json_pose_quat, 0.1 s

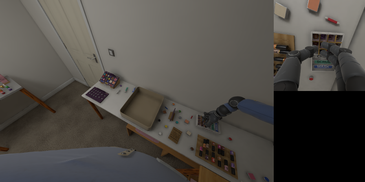R 676 -500 85, 4 0 -100, 99 -10 4, 8, tips 0 -16 177, 15 15 178, -15 14 178. Base. Camera 130 16 967, 61 22 -76, 33 -95 -1
{"arm": {"position": [0.676, -0.500, 0.085], "rotation": [0.012, 0.741, 0.671, 0.014], "gripper": 0.008, "thumb": [0.000, -0.016, 0.177], "index": [0.015, 0.015, 0.178], "middle": [-0.015, 0.014, 0.178]}, "base": [0.000, 0.000, 0.000]}

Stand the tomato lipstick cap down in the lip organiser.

{"arm": {"position": [0.673, -0.500, 0.085], "rotation": [0.017, 0.747, 0.665, 0.016], "gripper": 0.015, "thumb": [0.000, -0.022, 0.177], "index": [0.015, 0.021, 0.178], "middle": [-0.015, 0.020, 0.178]}}
